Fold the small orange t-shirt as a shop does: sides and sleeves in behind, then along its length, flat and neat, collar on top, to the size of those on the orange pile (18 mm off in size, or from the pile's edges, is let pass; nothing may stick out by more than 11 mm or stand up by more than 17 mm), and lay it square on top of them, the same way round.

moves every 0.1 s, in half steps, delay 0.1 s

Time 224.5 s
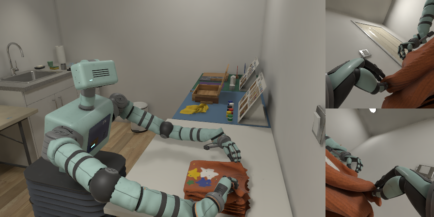C520 R558640429559556558540417539001t512529606i518542606m501542606e457607394 L573642473520556419486583554010t513473604i518451606m504449605e500644557

Lt500496500i500506500m500505500
Lt500496500i500507499m500505500
Lt500496500i500507498m500505500
Lt500495500i500506498m500505500
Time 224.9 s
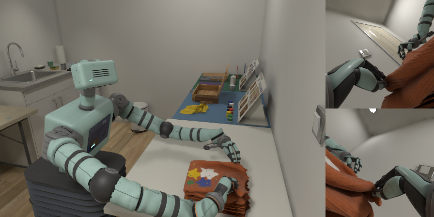C520 R558640429559556558540417539001t512529606i518542606m501542606e457607394 L573643473520556419486583554001t513470605i518457606m504455605e500644557

Lt500494500m500506500
Lt500496499i499501500m500503499
Lt501484495i498509497m500506497
Lt503473488i497517492m501510494
Lt504466483i496522488m501512493
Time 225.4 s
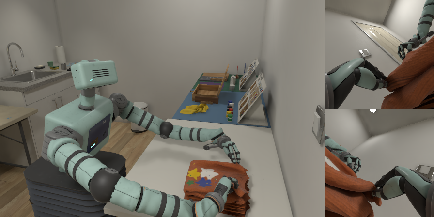C520 R558640429559556558540417539001t512529606i518542606m501542606e457607394 L573643473520556419486583554000t513469606i518458605m503458606e500644557

hold
hold
L496498503
hold
hold
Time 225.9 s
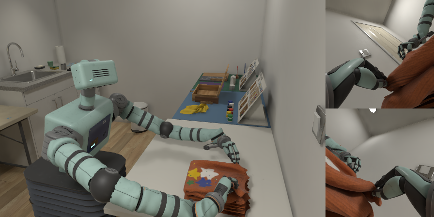C520 R558640429559556558540417539001t512529606i518542606m501542606e457607394 L573643474520556419486583554000t513469606i519458605m504459606e500644557

L497498501
hold
hold
hold
R494484504495496496500 L494482504502502496500
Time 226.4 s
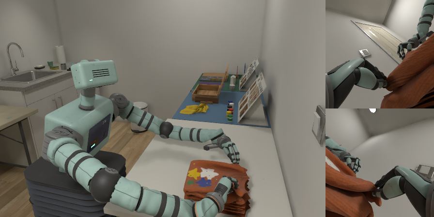C520 R558640429559556558540417539001t512529606i518542606m501542606e457607394 L573643473520556419486583554000t513469606i519458605m504459606e500644557

R489472504493494492500 L491468505502506490500
R485466504493492492500e502478501 L489464506503508488500e510480507
R483464503491492491500 L485462508503508488500e511480510
R481462502489492490500 L484460510501508487500e507482508
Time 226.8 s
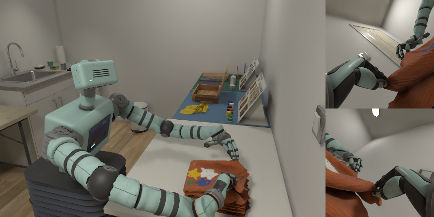C520 R557636429559555558534417544001t513529606i518542606m501542606e457604394 L572638474521556420493583556000t513469606i519458605m504459606e501642559

R478462501489490490500 L483456512502510486500e508482506
R472460503489488490500 L479454512505512485500
R471458502488488488500 L475452515503512484500
R465454504486486487500 L469450519504512482500
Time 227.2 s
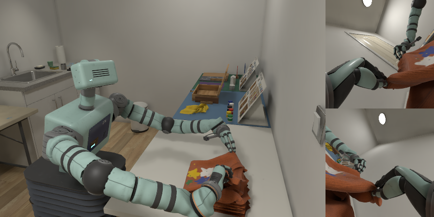C520 R552628430559556558525419553001t513529606i518542606m501542606e454598391 L569630476521556420506581558000t513469606i519458605m504459606e503639562

R460454506486486487500 L464450521505514480500
R455454506485486484500 L459450521505514480500
R452456508485484484500 L456452519505514480500
R448460511484484486500 L451456519505516480500
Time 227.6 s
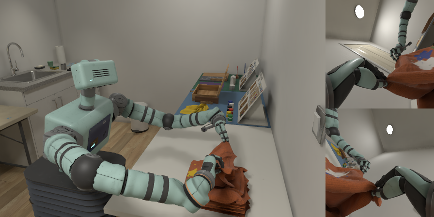C520 R544619430560556558510423563000t513529606i518542606m501542606e448591387 L562619480521556420523577560000t513468606i519458605m504459606e504636568

R448464513484486486500 L449460518505516480500
R449468516484486486500 L446464517503516479500
R449474516486484487500 L446468517503514479500e501488522
R449478516486486487500 L447474515504514482500
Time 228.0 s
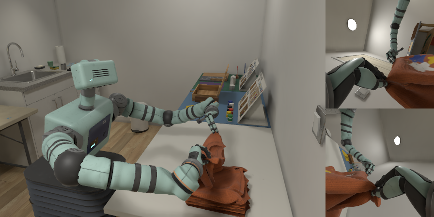C520 R533611432560556557495431572000t513529606i518542606m502541606e440584384 L551611484521556420542569559000t513468605i519458605m504459606e504634574

R450480516488486488500m503488493 L449478514505514485500
R454486514489488490500 L451482515505512485500
R456490513489490490500e481482498 L454486514503510484500
R461492513489490490500e486488498 L459490512501510487500
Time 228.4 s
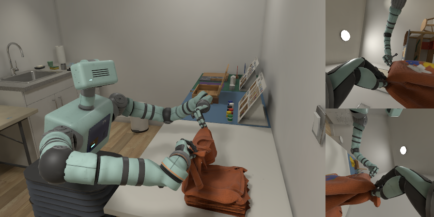C520 R523608435560556558481439577000t514529606i518543606m503541606e433581381 L540606487521556420556560557000t513468605i519458605m504459606e503632579

R464492512491490491500e486496496 L461492513502510490500
R466494511493490492500 L464492512503508488500
R469496510492492494500 L469494510502508490500
R480496506495496496500 L481496507
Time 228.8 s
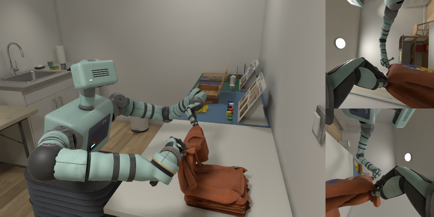C520 R515607438560555558472447580000t514529606i518543606m503541606e427579380 L531605489521556420565553554000t513468605i519458605m504459606e502632583

R492498503 L492498503501502498500
hold
hold
hold
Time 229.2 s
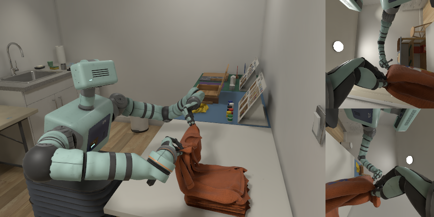C520 R512607438560555558469449580000t514529606i518543606m503541606e426578379 L529605490521556420567551553000t513468605i519458605m504459606e502632584

hold
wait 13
R497498501
L497498501
R499498502e511492505 Le495494497
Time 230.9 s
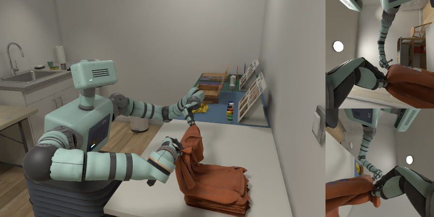C520 R512607438560555558469449580000t514529606i518543606m503541606e426578379 L529605489521556420567551553000t513468605i519458605m504459606e502632584

R499498502e512486508 L499498502e488490497
Re512482508 Le484488497
Re512484508 Le484488497
R497500501e514480509 L497502501e480484495
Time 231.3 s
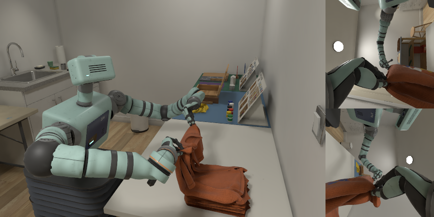C520 R512607438560555558469449580000t514529606i518543606m503541606e427575380 L529605490521556420568551553000t513468605i519458605m504459606e500630584

Re514478509 Le478482494
Re515478511 Le477478492
Re515478511 Le477476492
Re515478511 L497498501e477474492
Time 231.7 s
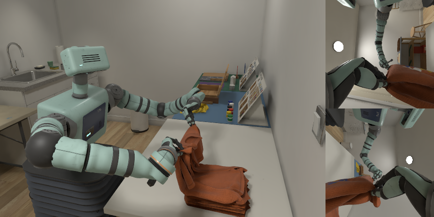C520 R512607438559555558469449580000t514529606i518543606m503541606e428570382 L529605490521556420568551553000t513468605i519458605m504459606e495625583

Re515480511 Le477474492
Re514482513 Le480474491
Re512482512 L499498502e480474491
R497496501e512484512 Le482472492
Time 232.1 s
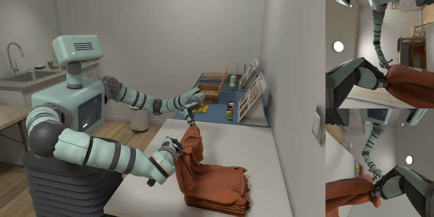C520 R512607438559555559469448580000t514529606i518543606m503541606e430565384 L529605489521556420567552553000t513468605i519458605m504459606e490620582

Re510484511 Le482472492
Re510488511 L497496501e485476491
Re510492511 Le488480492
Re509494509 L497496501e492482494
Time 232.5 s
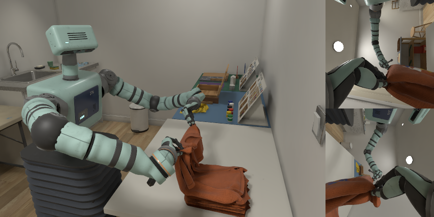C520 R512607438559555558469448580000t514529606i518543606m503541606e431561386 L529605490521556420567551553000t513468605i519458605m504459606e486614581

R499494502e507494508 Le494486495
hold
hold
hold
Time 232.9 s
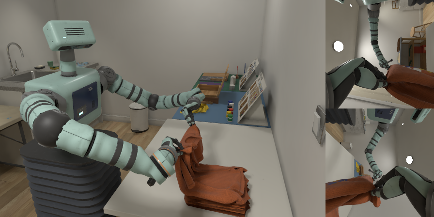C520 R513607438559555558469449580000t514529606i518543606m503541606e432560387 L529605489521556420567551553000t513468605i519458605m504459606e484611580

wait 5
R497496501
hold
hold
R488496503495496496500 L487496505501504494500
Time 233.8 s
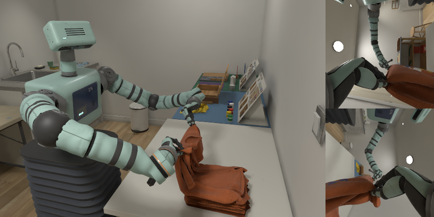C520 R513607438560555558469449580000t514529606i518543606m503541606e432560387 L529605489521556420567551553000t513468605i519458605m504459606e484611580

R475498506491490491500 L475496510501508487500
R472498509489490490500 L471498511502510486500
R472500509489490490500 L471500511502512486500
R470502508489488490500 L468502512505512485500
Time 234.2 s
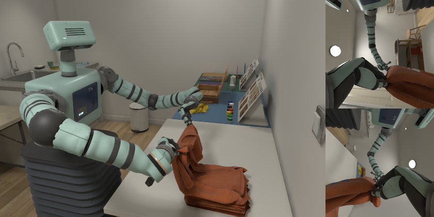C520 R509608439559556558463455581000t514529606i518543606m503541606e430558386 L525605491521555419573545550000t513468605i519458605m504459606e483612582

R470504508487488490500 L468504512505512485500
R468506507486488487500 L468504512503512484500
R467506509486488487500 L465506513504512482500
R465508508486486487500 L463510513505514480500
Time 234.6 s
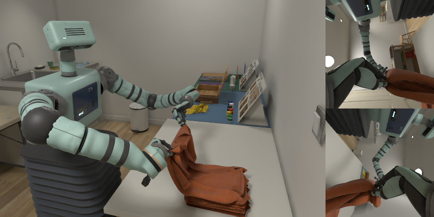C520 R502609441559556558452466581000t515529606i518543606m503541606e427556385 L518607493520555419583535545000t513468605i519458605m504459606e482613585

R463510509484484486500 L461510513505514480500
R463514509483484485500 L460514514506514478500
R462518511483484483500e493486497 L460518514507516477500
R460520510483484483500e492490498 L460520514507518477500
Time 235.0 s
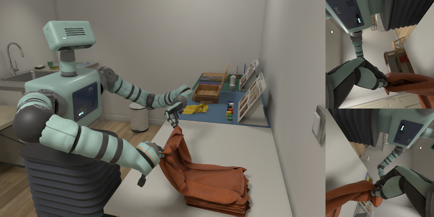C520 R495613442559556558441481578000t515529606i518543606m503540606e423555383 L510610496521555419591519537000t513468605i519458605m504459606e479614589

R460522510482482483500 L457524515507518477500
R460528510480482482500 L458528514506518474500
R462528511480482482500 L459530512506520474500
R464532512480480482500 L461534513507520475500
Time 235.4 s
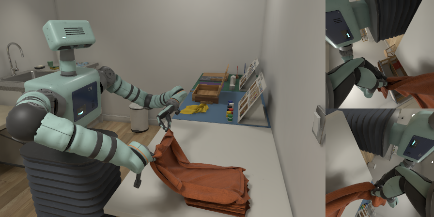C520 R486619444560555558430501571000t515529606i518543606m503540606e420553382 L501616498521555419597499525000t513468605i519458605m504459606e476615592

R465534513478480481500 L463536513508518473500
R466536511478480481500 L464538512506518472500
R470538508480482482500 L466542511506520472500
R472540507480482482500 L469542510508520473500
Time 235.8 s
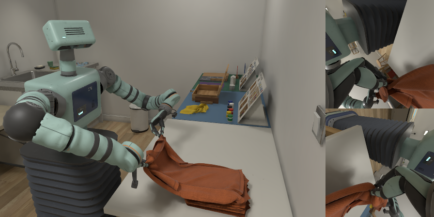C520 R479627447559555559422523558000t516529606i518543606m503540606e420553382 L493625501521555419597478510000t513468605i519459605m504459606e472618595

R474542508478482481500 L472544509508518473500
R477542507480482482500 L477544507507518475500
R480540504482482483500 L480544506507518475500
R483540503481484484500e525498512 L484542506507516477500
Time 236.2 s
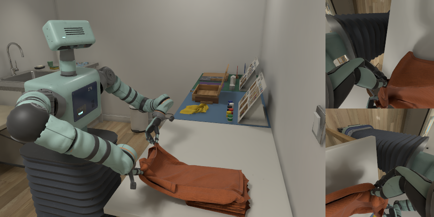C520 R474637448560555559420542542000t516529606i518543606m503539605e421554383 L487635502520555419591458494000t513468605i519459605m504459606e469621596

R487538505484486488500 L486542507505514480500
R489536504490492493500 L489540506503508488500
R490536502 L489538504
R493534501 L492536503
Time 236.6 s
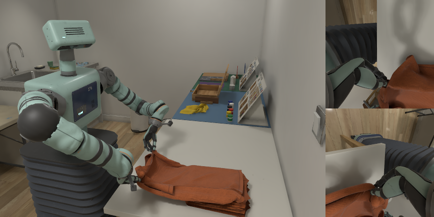C520 R471646449559556559421553529000t516529606i518543606m503539605e426555385 L484645503520556419583447484000t513467605i519459605m504459606e464625595

R496532500 L495534502e474522494
R496528500 L496532503
R497526501 L499528502
R497526501 L499528502
